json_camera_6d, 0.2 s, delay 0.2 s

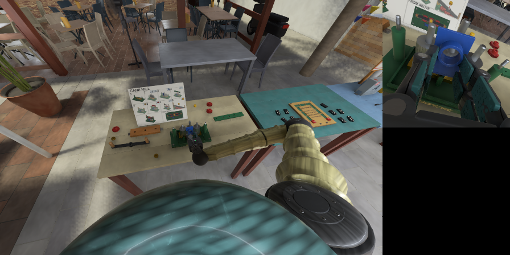R -2 47 880, -21 -46 86, 97 -23 11, 33. Base. Head -17 51. Camera 843, 0 -63 -78
{"arm": {"position": [-0.002, 0.047, 0.880], "rotation": [-0.152, -0.856, -0.494, 0.966, -0.235, 0.110], "gripper": 0.033}, "base": [0.000, 0.000, 0.000], "head": [-0.296, 0.889]}

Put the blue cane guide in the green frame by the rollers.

{"arm": {"position": [-0.025, 0.055, 0.904], "rotation": [-0.055, -0.808, -0.586, 0.982, -0.149, 0.114], "gripper": 0.000}, "base": [0.000, 0.000, 0.000], "head": [-0.296, 0.889]}
